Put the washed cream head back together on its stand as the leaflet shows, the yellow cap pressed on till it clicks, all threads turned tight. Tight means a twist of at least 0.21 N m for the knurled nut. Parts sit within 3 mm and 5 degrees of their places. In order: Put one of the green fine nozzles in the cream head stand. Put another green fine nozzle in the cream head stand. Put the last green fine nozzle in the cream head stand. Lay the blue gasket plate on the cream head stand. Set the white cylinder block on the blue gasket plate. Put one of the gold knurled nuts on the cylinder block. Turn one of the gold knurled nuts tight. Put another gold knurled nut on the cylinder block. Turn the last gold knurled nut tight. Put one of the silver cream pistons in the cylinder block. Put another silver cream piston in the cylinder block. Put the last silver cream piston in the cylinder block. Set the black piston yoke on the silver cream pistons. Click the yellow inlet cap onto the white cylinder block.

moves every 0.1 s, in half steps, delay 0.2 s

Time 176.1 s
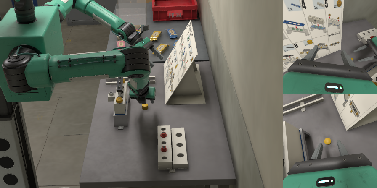C530 R494785724510579561599501484050e487678623 L513756767570559461452499412079e403694839

hold
R497498498
hold
hold
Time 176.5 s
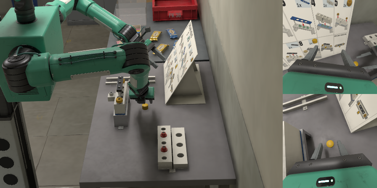C530 R493786725509579561599501485050e487679624 L514757768572559464456500410079e403694839

L497500498
R497500498
hold
hold
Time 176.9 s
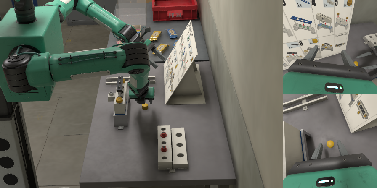C530 R493786726509579561599501485050e487679624 L514758769572559464456500410079e403694839

hold
R498516506
R499532512
R499534512
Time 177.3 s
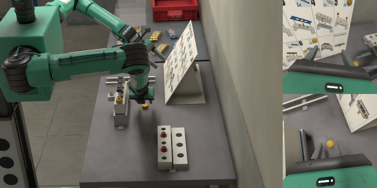C530 R493787726509579561599501485050e487681625 L514758768572559464456500410079e403694839

R501526506
R499514502
hold
hold
